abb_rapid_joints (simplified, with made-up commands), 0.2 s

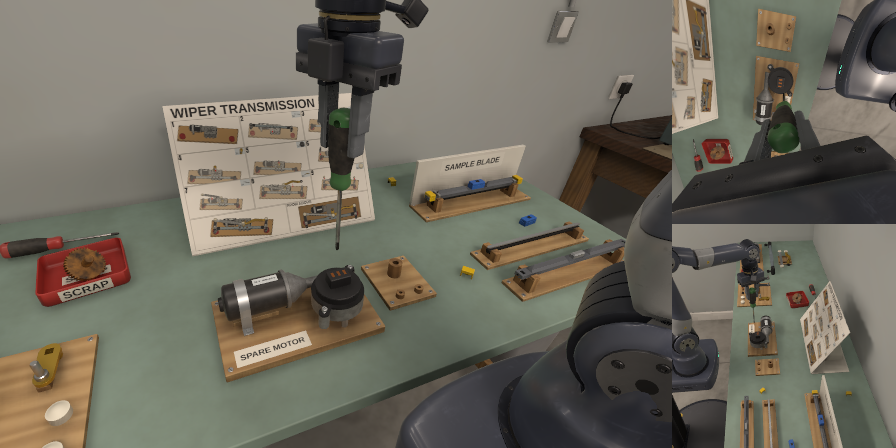R joints -28 7 88 1 85 -88, 367 165 1189, -1 1 -100, -90 -43 0, 33. Torso joints 550. Base. Camera -22 348 1359, 75 -35 -56, -40 -92 4
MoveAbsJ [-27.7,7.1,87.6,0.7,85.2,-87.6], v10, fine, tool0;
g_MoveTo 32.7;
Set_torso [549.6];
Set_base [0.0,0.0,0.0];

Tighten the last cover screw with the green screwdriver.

MoveAbsJ [-31.0,7.1,91.2,0.7,81.8,-109.4], v150, fine, tool0;
g_MoveTo 23.9;
